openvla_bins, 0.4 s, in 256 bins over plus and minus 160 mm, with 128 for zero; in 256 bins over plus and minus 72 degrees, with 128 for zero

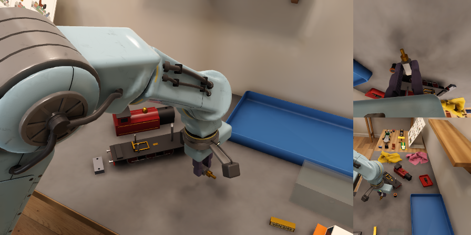R 49 110 671, 2 77 64, -70 47 -54, 19. Base. Camera 563, 2 -79 -62

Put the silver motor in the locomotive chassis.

73 88 149 129 86 85 0 128 128 128
